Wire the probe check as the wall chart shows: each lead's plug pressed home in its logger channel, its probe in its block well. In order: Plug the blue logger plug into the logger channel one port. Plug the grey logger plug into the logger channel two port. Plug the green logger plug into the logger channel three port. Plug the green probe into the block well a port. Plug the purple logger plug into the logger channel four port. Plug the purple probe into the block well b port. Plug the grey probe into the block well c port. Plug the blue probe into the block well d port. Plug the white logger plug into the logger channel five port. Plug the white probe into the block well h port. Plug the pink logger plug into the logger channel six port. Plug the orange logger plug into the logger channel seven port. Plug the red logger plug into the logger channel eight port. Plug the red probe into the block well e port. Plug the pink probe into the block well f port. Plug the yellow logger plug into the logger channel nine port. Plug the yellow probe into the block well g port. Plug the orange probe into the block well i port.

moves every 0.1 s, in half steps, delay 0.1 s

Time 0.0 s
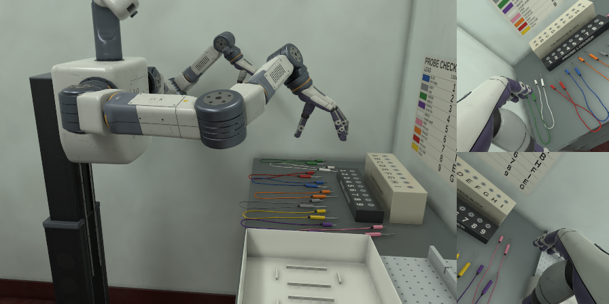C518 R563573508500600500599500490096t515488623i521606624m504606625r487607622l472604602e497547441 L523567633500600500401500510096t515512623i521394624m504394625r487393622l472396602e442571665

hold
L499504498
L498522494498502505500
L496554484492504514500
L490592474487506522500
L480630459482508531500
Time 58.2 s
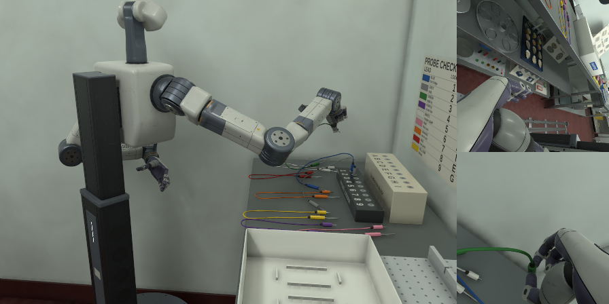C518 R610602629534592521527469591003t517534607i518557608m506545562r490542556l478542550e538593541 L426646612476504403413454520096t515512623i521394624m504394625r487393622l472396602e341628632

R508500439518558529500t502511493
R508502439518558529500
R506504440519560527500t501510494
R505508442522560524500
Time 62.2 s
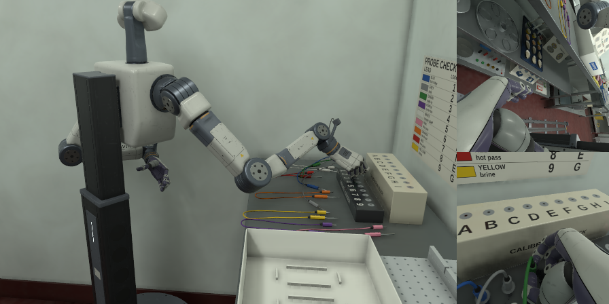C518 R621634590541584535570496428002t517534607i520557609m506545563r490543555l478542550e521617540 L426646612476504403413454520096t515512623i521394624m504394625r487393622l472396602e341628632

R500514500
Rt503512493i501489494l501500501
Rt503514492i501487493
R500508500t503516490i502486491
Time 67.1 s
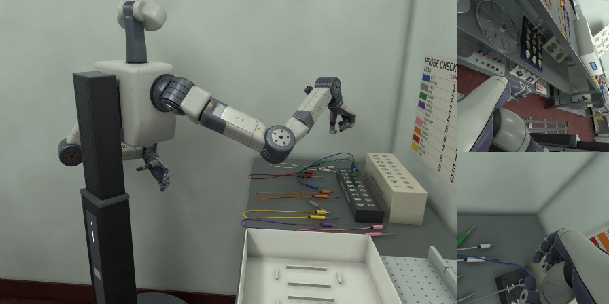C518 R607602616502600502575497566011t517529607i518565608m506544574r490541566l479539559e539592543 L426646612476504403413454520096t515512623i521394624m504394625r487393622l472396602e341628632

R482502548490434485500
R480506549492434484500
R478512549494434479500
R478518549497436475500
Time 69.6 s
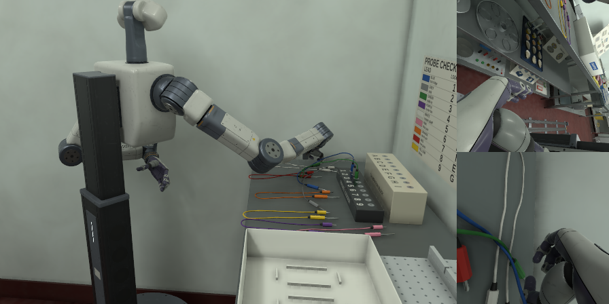C518 R598643654551577539440500580011t517529607i518565608m506544574r490541566l479539559e532607562 L426646612476503403413454520096t515512623i521394624m504394625r487393622l472396602e341628632

R502526499
R500524500
R500518500
R500514500
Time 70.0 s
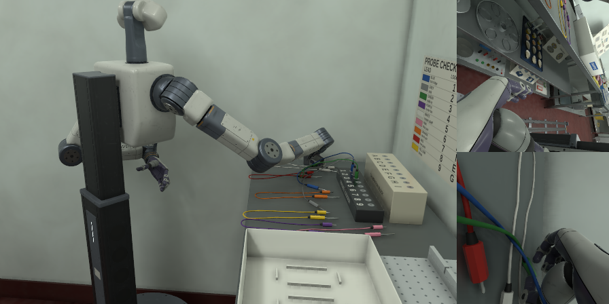C518 R599649654551577539440500580011t517529607i518565608m506544574r490541566l479539559e531608564 L426646612476504403413454520096t515512623i521394624m504394625r487393622l472396602e341628632

hold
R500508500
hold
Rt501500500
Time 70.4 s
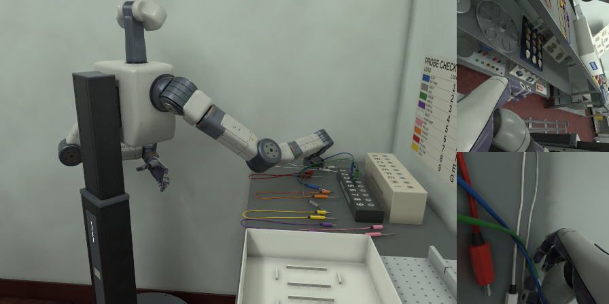C518 R599649654551576539440500580011t517529606i518565608m506544574r490541566l479539559e531608565 L426646612476504403413454520096t515512623i521394624m504394625r487393622l472396602e341628632

hold
R500506500t501505500i500495500
R500502500
hold
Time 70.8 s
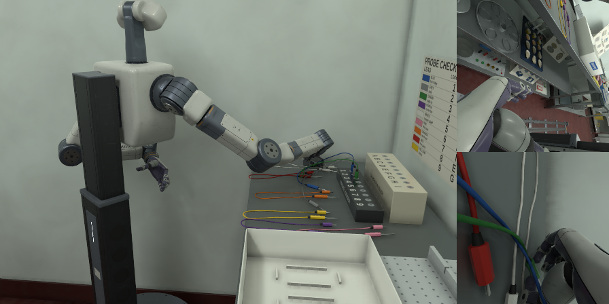C518 R599650654551576539440500580010t517529606i518565607m506544574r490541566l479539559e531608565 L426646612476504403413454520096t515512623i521394624m504394625r487393622l472396602e341628632

R501500497i500495500
hold
Rt500498500i500495500
R500502500t501502498i501496498r500500499
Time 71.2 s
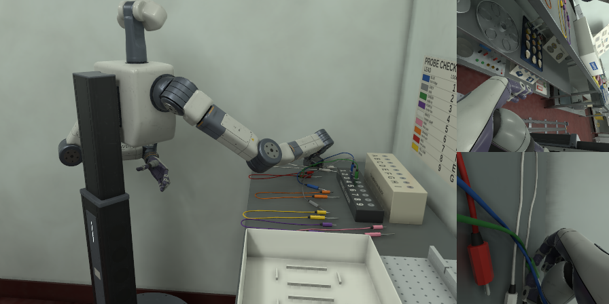C518 R599649654551577539440500580003t518533606i518559608m506544574r490541566l479539559e531608565 L426646612476504403413454520096t515512623i521394624m504394625r487393622l472396602e341628632

Rt501511494i502489494m500500497r500500497l500500498
Rt502520490i504484489
Rt502521489i504482488m500500497r500500497l501500497
Rt502519490i504483489m500500497r500500497
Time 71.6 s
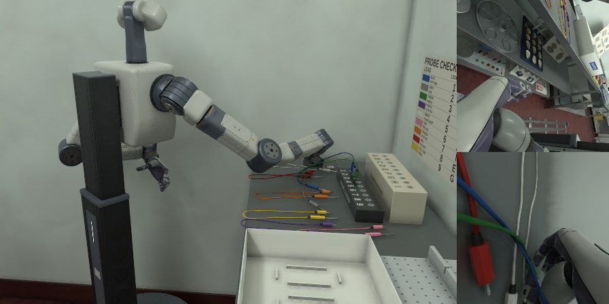C518 R599649654551577539440500580002t518534606i518557607m507544572r490541564l479539558e531608565 L426646612476504403413454520096t515512623i521394624m504394625r487393622l472396602e341628632

Rt502520488i504482488m500500497l501501498
Rt502521487i504481487m500500497r500500497l500500498
Rm500500497l500500498
R500498500m500500497r500501497l500500498
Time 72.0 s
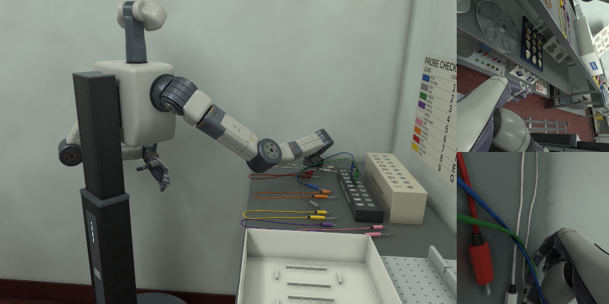C518 R599649654551577539440500580002t518534606i519558608m507544568r490541561l479540555e531608564 L426646612476504403413454520096t515512623i521394624m504394625r487393622l472396602e341628632

R500490500
R500472500t502519489i503481488m500500497r500501497l500501498
R499452498503504501500t502515492i503485491m500500497l500501498
R503430492509510505500t501510495i502489494r500501497l500501498
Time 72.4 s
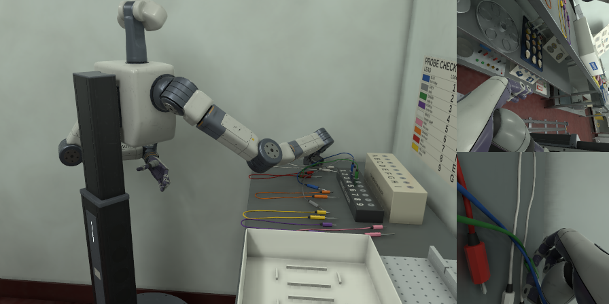C518 R599647654551577539440500580001t518535607i519558609m507544565r490541558l479540553e531608564 L426646612476503403413454520096t515512623i521394624m504394625r487393622l472396602e341628632

R509416484515518511500m500501498
R520404473523528519500r500501499l500501499
R528400468529538525500m500501500
R534402461532544528500e501492454
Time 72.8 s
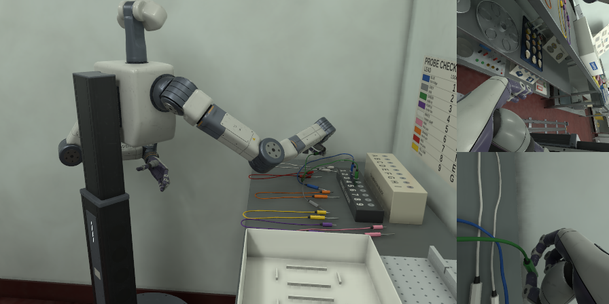C518 R601632651550577540449489585001t517535606i522557609m507545562r490542556l478541551e533606558 L426646612476503403413454520096t515512623i521394624m504394625r487393622l472396602e341628632

R535408458536546531500
R537418458538546530500
R537434458538548530500
R537448458536548531500t502512494i499488492
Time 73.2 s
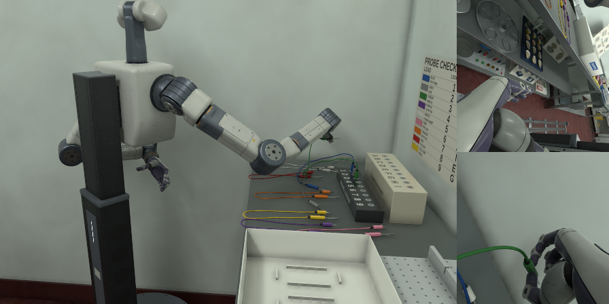C518 R607615644547577543481462590002t517535606i522557609m507545562r490543556l478542551e533605550 L426646612476504403413454520096t515512623i521394624m504394625r487393622l472396602e341628632

R537460458536548531500t502511495i499489493
R535466458538548530500t502510495i498490493
R535474458537548529500t503511495i499489493
R537478458535548529500t503511494
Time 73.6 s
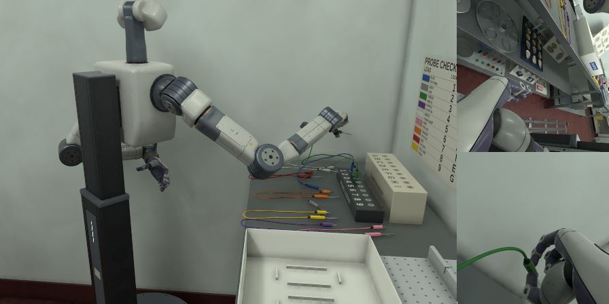C518 R614606636545576546518441579002t517534607i520557609m507545562r490543556l478542551e530608545 L426646612476504403413454520096t515512623i521394624m504394625r487393622l472396602e341628632

R537482458536548531500t502514492i503487492
R536486460536548531500t501516491i501485490
R535490458538548530500t502518490i502484489
R535492458538548530500t502520488i504482488
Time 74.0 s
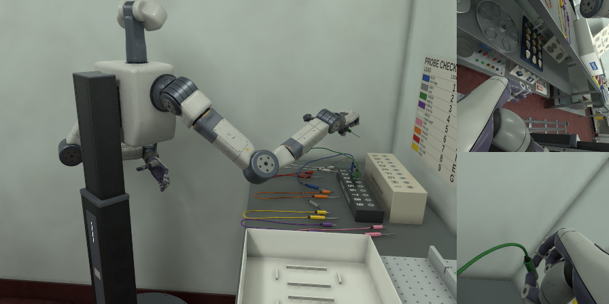C518 R622602628545574550552433553002t519534607i518557609m507545562r490543556l478542551e526612546 L426646612476504403413454520096t515512623i521394624m504394625r487393622l472396602e341628632

R537494458536548531500t503522486i504481486
R537494458536548531500t502522486
R536496460533548530500
R536496460536550531500
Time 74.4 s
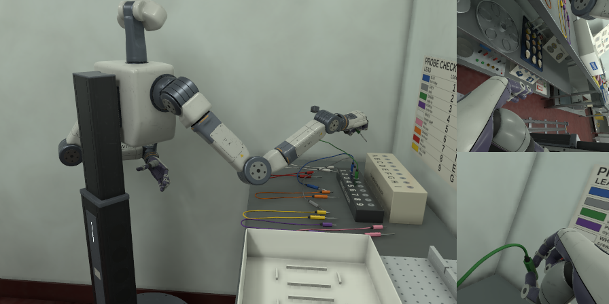C518 R629600620546571554576438516002t519534607i518557609m507545562r490543556l478542551e522619557 L426646612476504403413454520096t515512623i521394624m504394625r487393622l472396602e341628632

R536496460536550531500
R536494460536548531500
R536492460534548532500
R536490460534548532500
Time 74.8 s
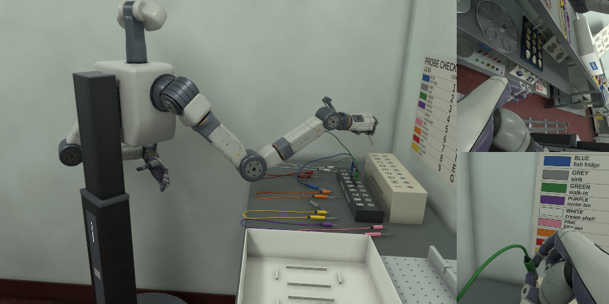C518 R636599612549567555586455477002t519534607i518557609m507545562r490543556l478542551e521619573 L426646612476504403413454520096t515512623i521394624m504394625r487393622l472396602e341628632

R536488460534548532500
R533492463533546530500
R530498467531542529500
R524508473524534523500
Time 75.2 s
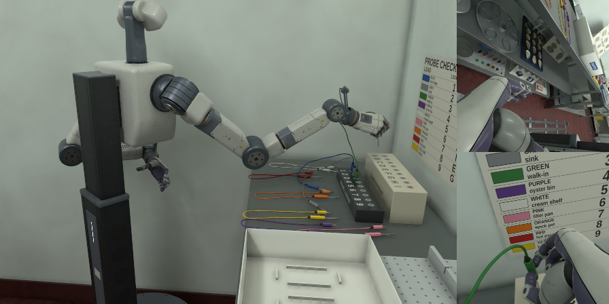C518 R643597604553565555581482444002t519534607i518557609m507545562r490543556l478542551e524611586 L426646612476503403413454520096t515512623i521394624m504394625r487393622l472396602e341628632

R518516480517524517500
R509522490510514509500
R505520496t501518489i504484489
R502512499t500513492i502488492m500500499r499501499
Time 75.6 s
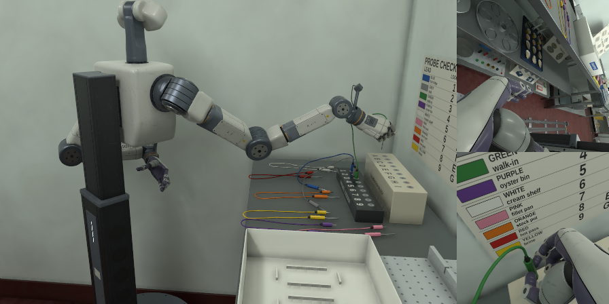C518 R647600600554564554570500429002t519534607i518557609m507545562r490543556l478542551e527605590 L426646612476503403413454520096t515512623i521394624m504394625r487393622l472396602e341628632

Rt500511494i502490494
Rr500501500
Rt502509496
hold
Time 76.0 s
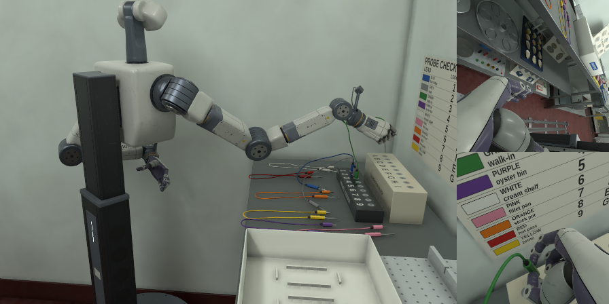C518 R647602600555564554570500429001t516535606i520557609m507545562r490543555l478542550e527605590 L426646612476504403413454520096t515512623i521394624m504394625r487393622l472396602e341628632

hold
hold
hold
hold
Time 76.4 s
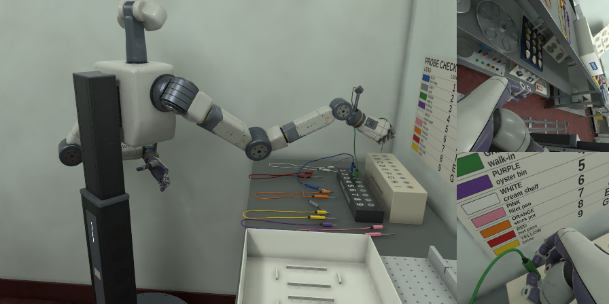C518 R647602600555564554570500429002t517534607i518557609m507545562r490544556l478542550e527605590 L426646612476504403413454520096t515512623i521394624m504394625r487393622l472396602e341628632

hold
hold
hold
hold
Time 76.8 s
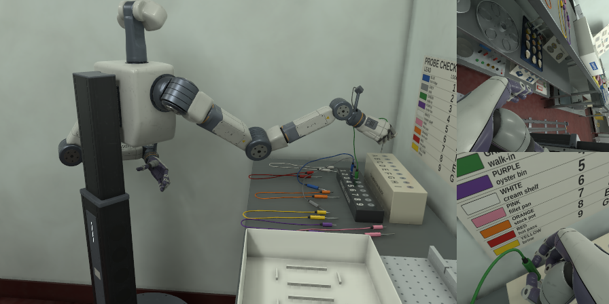C518 R647602600555564554570500429002t517534607i518557609m507545562r490544556l478542550e527605590 L426646612476504403413454520096t515512623i521394624m504394625r487393622l472396602e341628632

R501502502
R505504507503502497500
R510508515508502493500e500506494
R519514527513500489500e499510486
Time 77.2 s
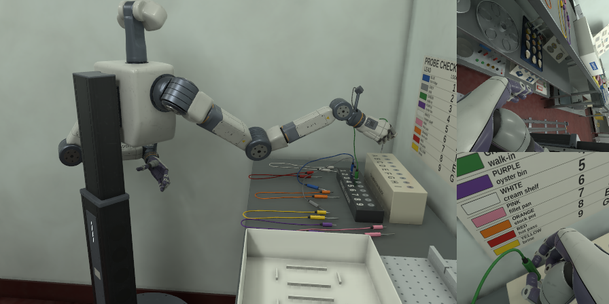C518 R647602600555564554570500428002t517534607i518557609m507545562r490544556l478542550e527605590 L426646612476504403413454520096t515512623i521394624m504394625r487393622l472396602e341628632

R525520531516500485500e499510487
R524520529514500486500
R518516523511500489500m500500501
R510510513506500493500
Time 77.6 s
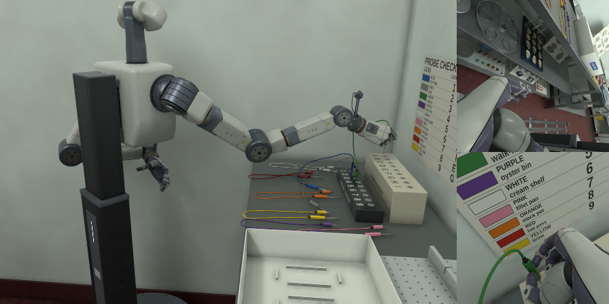C518 R651605606560554559570501428002t517534607i518557609m507545562r490544556l478542550e527607589 L426646612476504403413454520096t515512623i521394624m504394625r487393622l472396602e341628632

R502510506
R500512500
R500514500
R500512500
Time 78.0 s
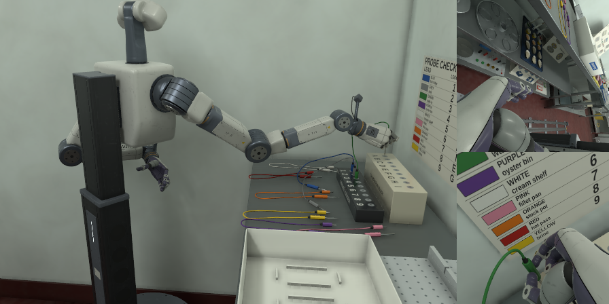C518 R653607607562551560570501428002t517534607i518557609m507545562r490544556l478542550e526607589 L426646612476504403413454520096t515512623i521394624m504394625r487393622l472396602e341628632

R500510500
R500506500
hold
hold
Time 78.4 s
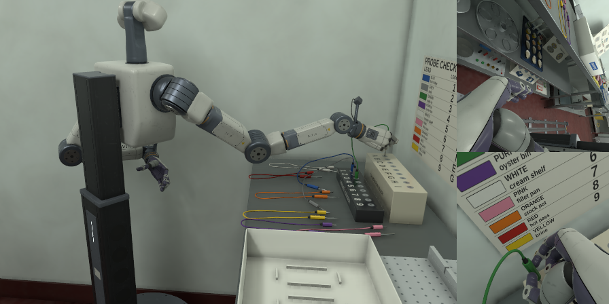C518 R653609607562551560570501428002t517534607i518557609m507545562r490544556l478542550e526608589 L426646612476504403413454520096t515512623i521394624m504394625r487393622l472396602e341628632

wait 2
R500504500
R500514500499500498500
R500524500495500504500
R500528500488500513500
